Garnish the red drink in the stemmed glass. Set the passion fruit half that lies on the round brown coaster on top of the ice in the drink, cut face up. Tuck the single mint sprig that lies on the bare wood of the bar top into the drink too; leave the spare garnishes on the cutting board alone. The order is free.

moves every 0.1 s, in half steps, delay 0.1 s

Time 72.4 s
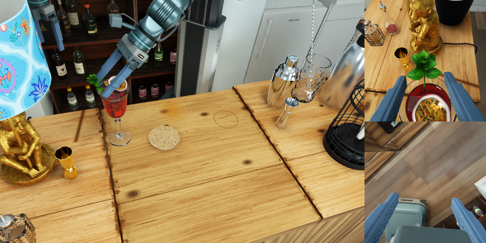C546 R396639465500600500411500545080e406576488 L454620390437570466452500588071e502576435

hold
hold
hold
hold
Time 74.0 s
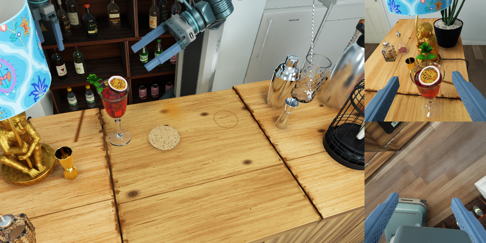C546 R396639465500600500411500545080e406576488 L482603405421543456452500588080e536576457

L518494514
hold
hold
hold
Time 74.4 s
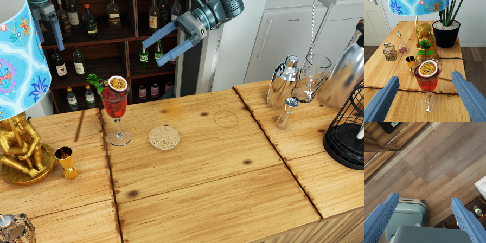C546 R396639465500600500411500545080e406576488 L485603407420542457453500588080e539576459

hold
hold
hold
hold
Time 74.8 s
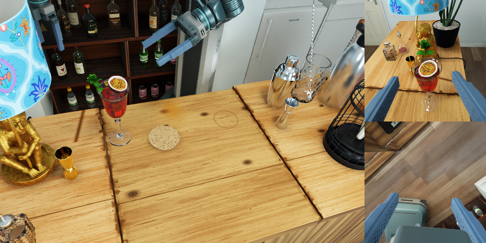C546 R396639465500600500410500545080e406576488 L485603407420542457453500588080e539576459

hold
hold
hold
hold
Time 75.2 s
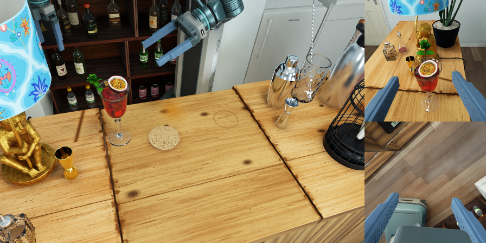C546 R396639465500600500411500545080e406576488 L485603407420542457453500588080e539576458

hold
hold
hold
hold
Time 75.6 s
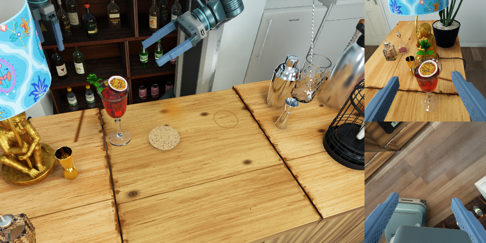C546 R396639465500600500411500545080e406576488 L485603407420542457453500588080e539576458

hold
hold
